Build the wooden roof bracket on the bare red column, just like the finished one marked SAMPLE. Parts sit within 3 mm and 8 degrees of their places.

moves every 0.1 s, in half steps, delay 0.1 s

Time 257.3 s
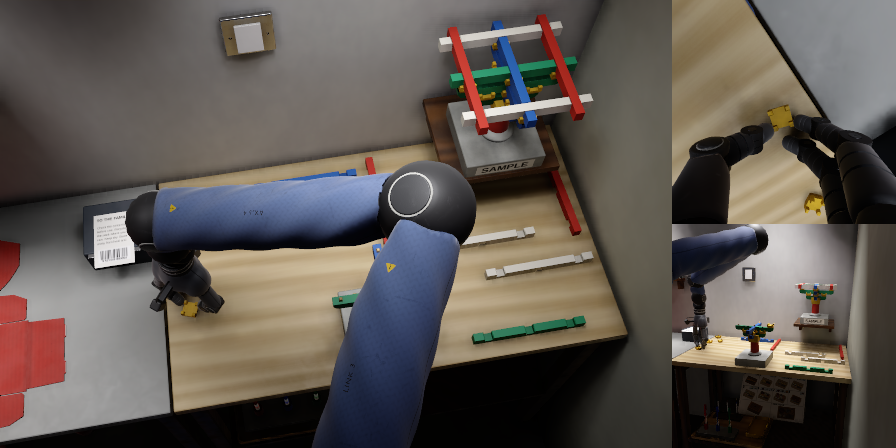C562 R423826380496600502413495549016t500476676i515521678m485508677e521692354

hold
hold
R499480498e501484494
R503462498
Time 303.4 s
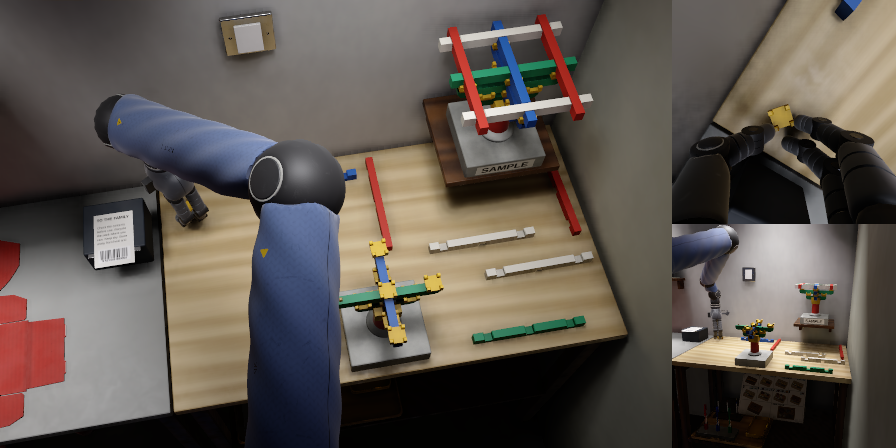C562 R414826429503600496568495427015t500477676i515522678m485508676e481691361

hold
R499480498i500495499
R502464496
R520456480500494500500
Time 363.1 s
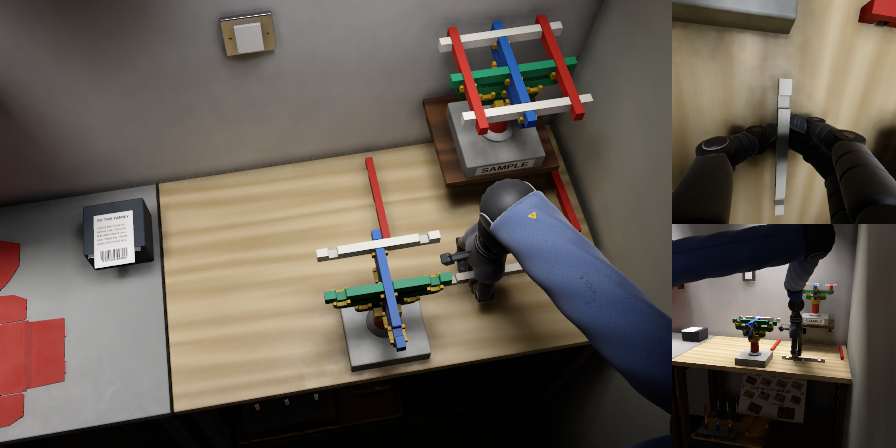C562 R558827392497599512483488598012t500481677i515515679m485516679e599701288

Rt500508496i500494497m500495497
Rt500513494i500492496m500493496
Rt500512495
Rt500512496i500491497m500491497
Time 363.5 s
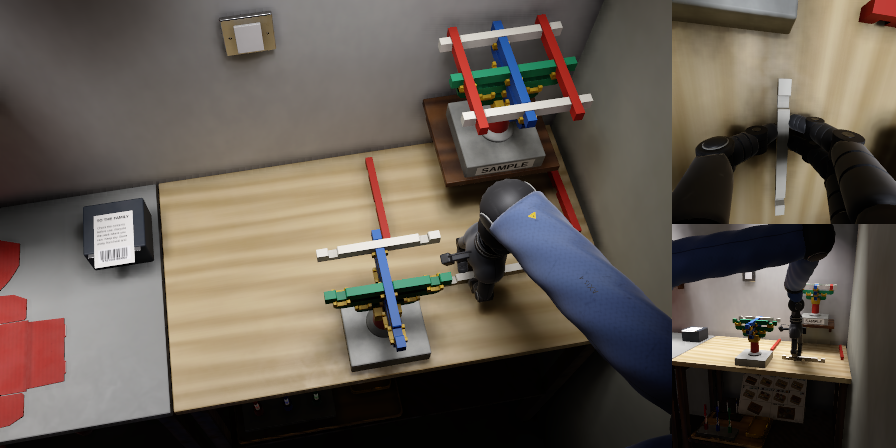C562 R558827392497599512483488598010t500482676i515514678m485515678e599701288

hold
hold
R498480497
R499460496
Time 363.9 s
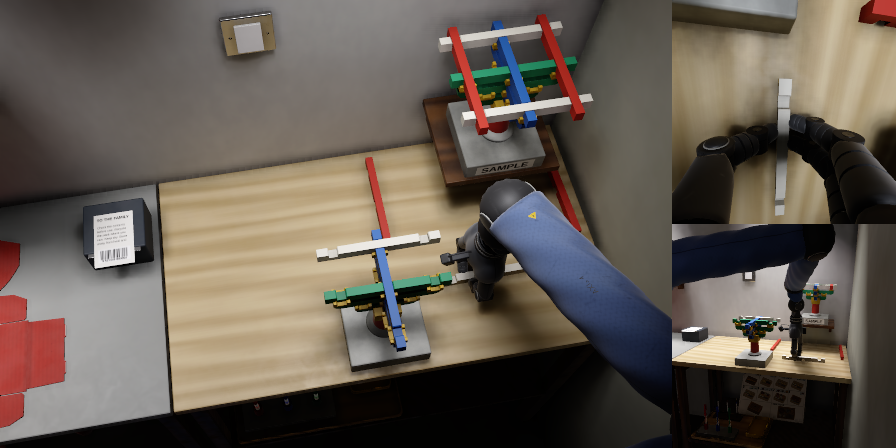C562 R558827392497599512483488598010t500482676i515514678m485515678e599701288

R509444485
R522436471e511476462
R530424462e513470451
R529416457e514470445
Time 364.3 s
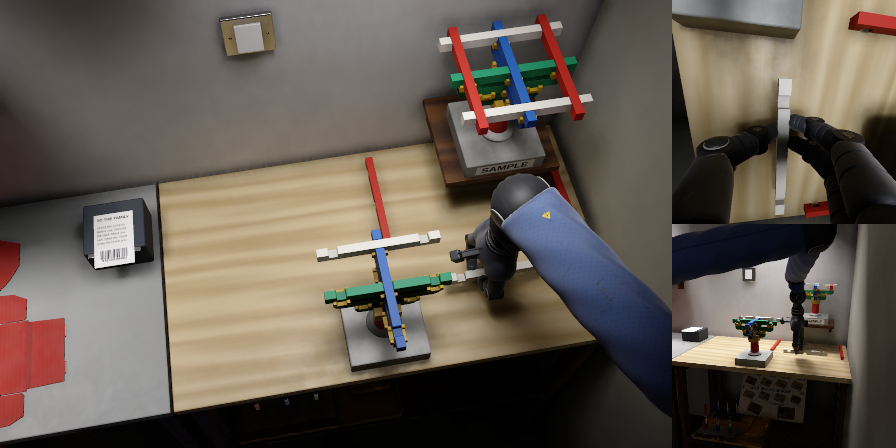C562 R562815388498599513483487598010t500482676i515514678m485515678e601697282

R525414458
R519412456497500499500
R510410453
R502412451e506472451
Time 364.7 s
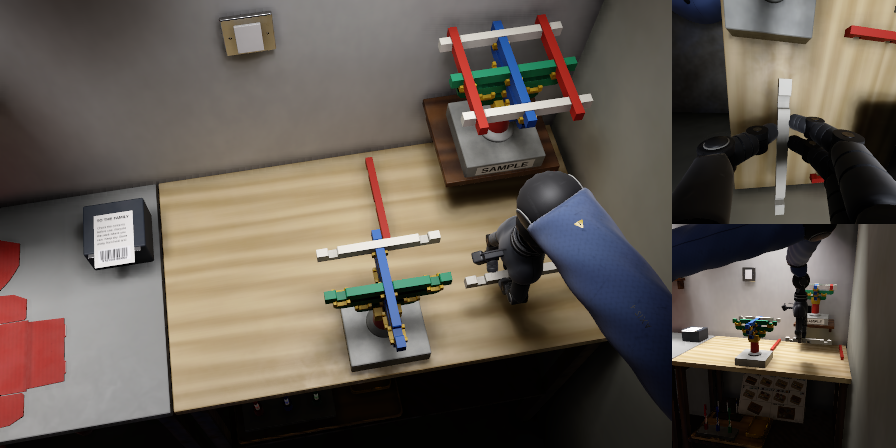C562 R567796379497599513483487598010t500482676i515514678m485515678e604691269

R488416446e503472453
R476418444e502474456
R460426442e502480463
R447438444e500480471
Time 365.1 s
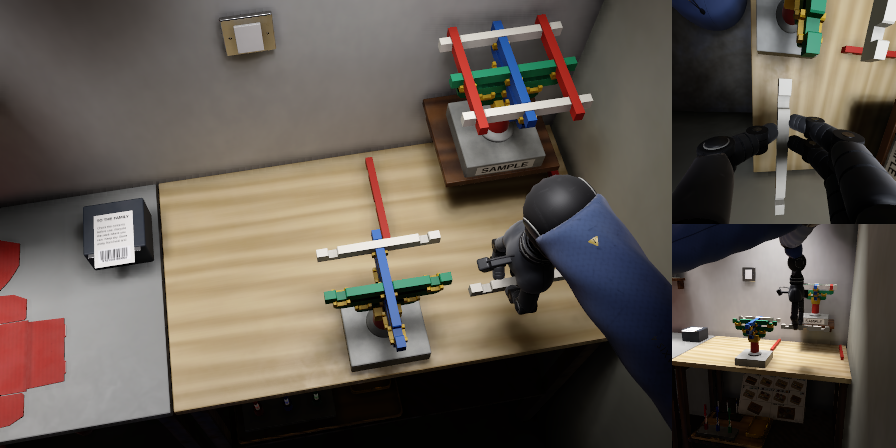C562 R564779367498599513483487598010t500482676i515514678m485515678e605685257

R431450445e497482481
R421460449e494478487
R415472453e482454490
R411480458e470430494
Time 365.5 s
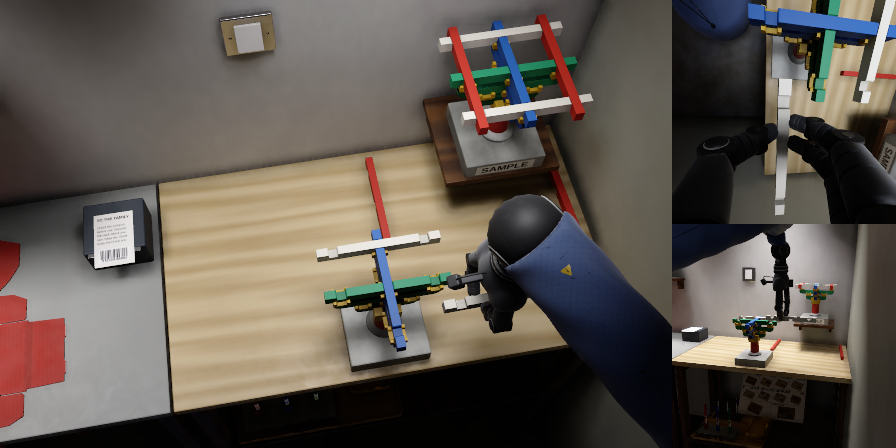C562 R550770356498599512483487598010t500482676i515514678m485515678e605680252

R415488465e472444501
R428494473e483472511
R446500483e493492512
R462500489e497498509
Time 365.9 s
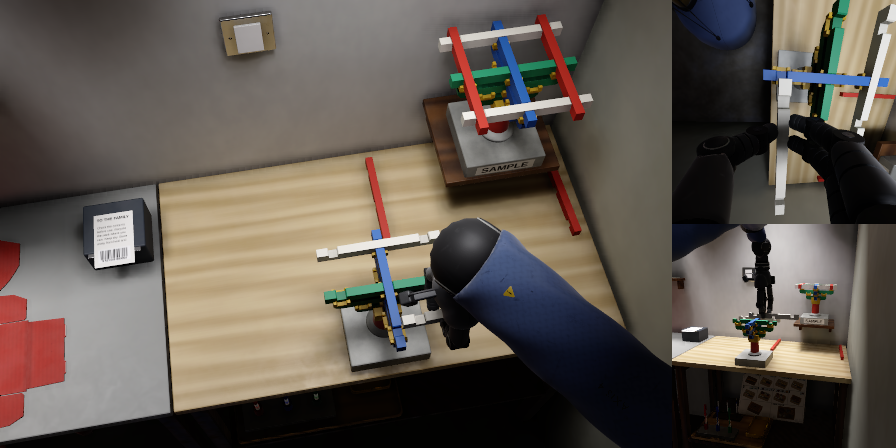C562 R534768349499599512483488598010t500482676i515514678m485515678e599668252

hold
R491496497
hold
hold
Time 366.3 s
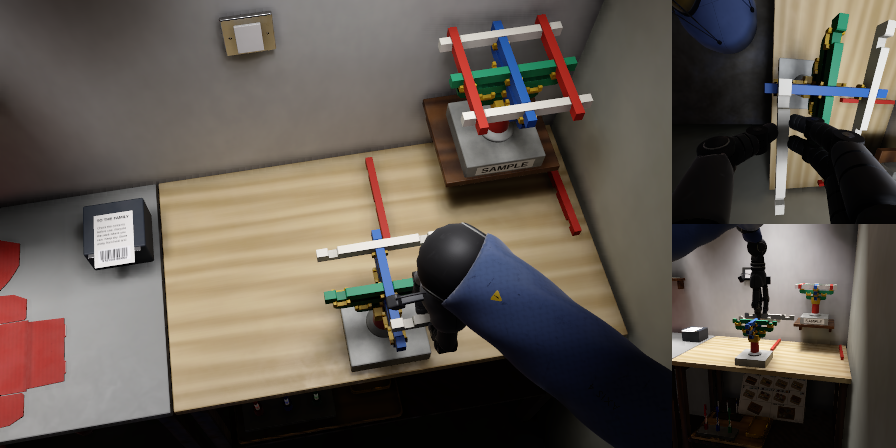C562 R531768348498599511483488598010t500482676i515514678m485515678e598666254

R482500498
R464502492
R449502488
R442504485e486488523
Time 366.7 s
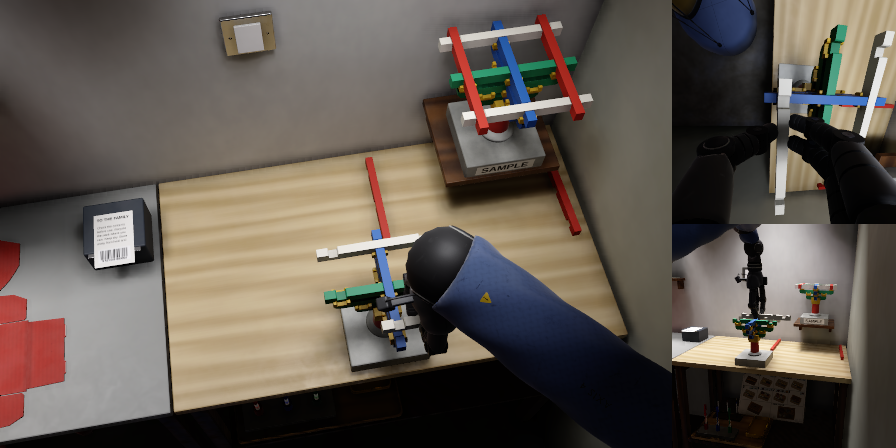C562 R526769348498599511483488598010t500482676i515514678m485515678e597666256

R436506487e482484528
R433508489e483488533
R443510489e486494530
R458508494e491498523
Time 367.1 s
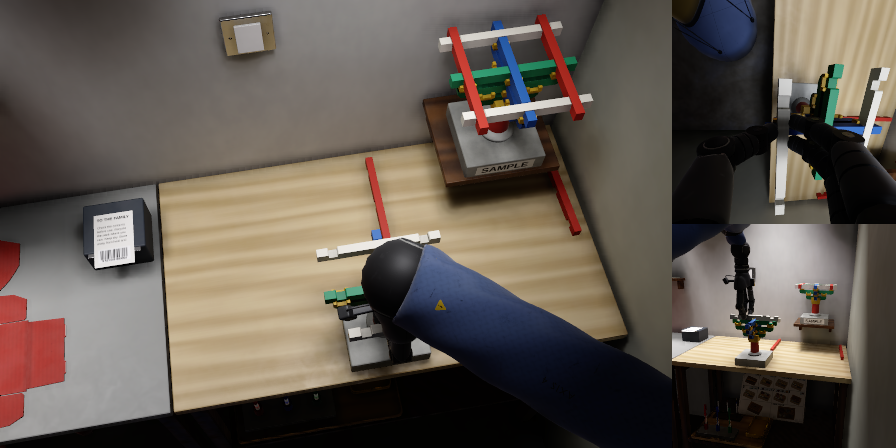C562 R513771345499599511483489598010t500482676i515514678m485515678e593661263

R472502497
R483500496
R491498497
hold
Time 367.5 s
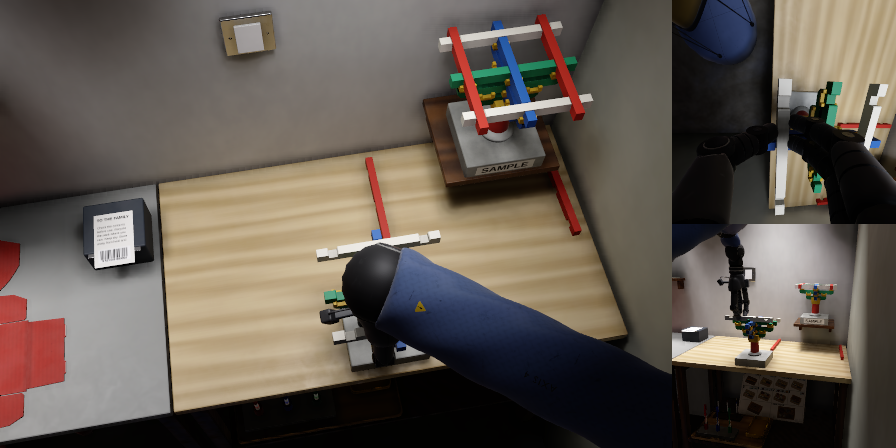C562 R508772345498599511483488598010t500482676i515514678m485515678e590660267

hold
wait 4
R497500499
R497504499
R497508499497502499500
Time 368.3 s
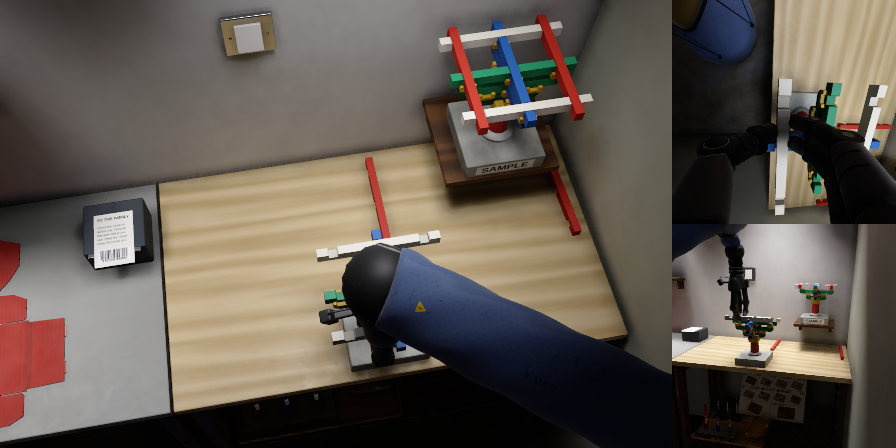C562 R508772345498599511483488598010t500482676i515514678m485515678e590660267

R497510499
R497510499
R497508499
R496506498
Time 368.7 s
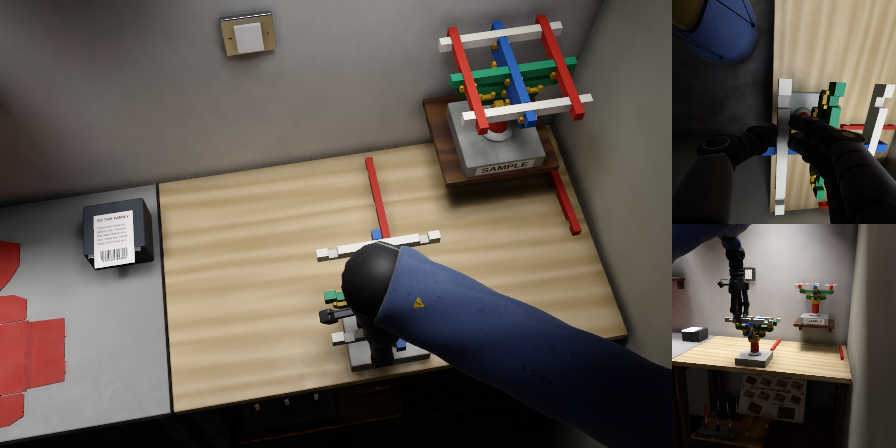C562 R508774345498599510484490598010t500482676i515514678m485515678e590661269

R496506498
R497506499
R497506499
R497508499
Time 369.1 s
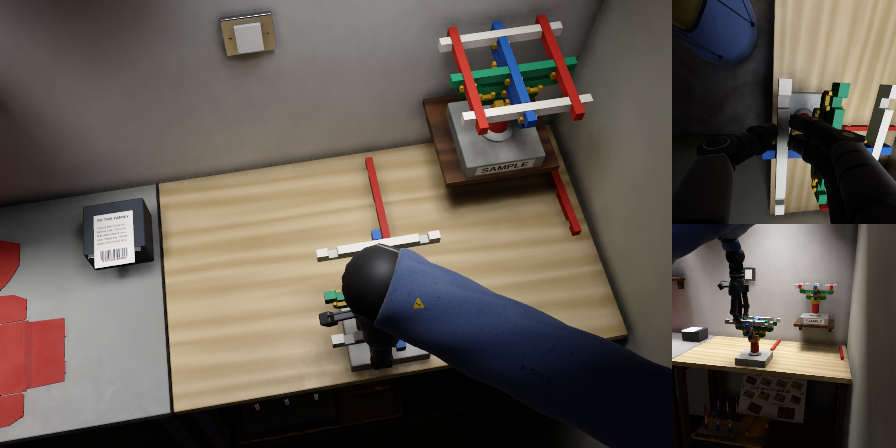C562 R508777345498599510484490598010t500482676i515514678m485515678e590662270

R498508497
R498506497
R497502499
hold
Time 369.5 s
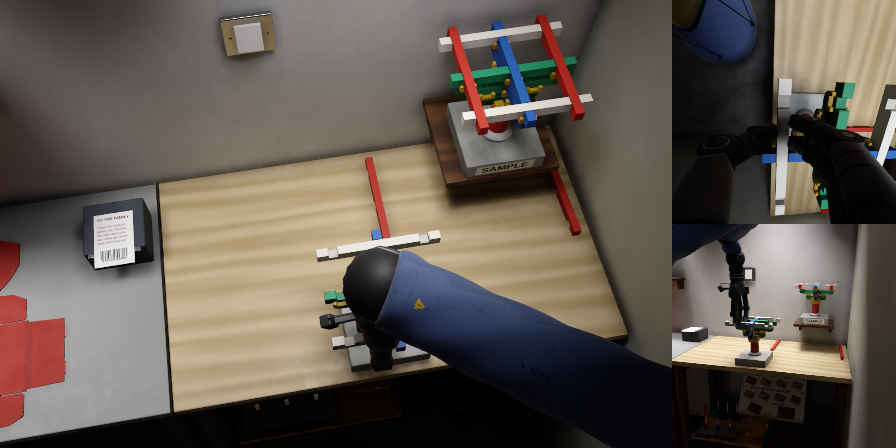C562 R508779345498599510484490598010t500482676i515514678m485515678e591663271

hold
Rt500511496i500492497m500493498
Rt500505498i500496498m500497499
Rt500499500i500501500m500501500
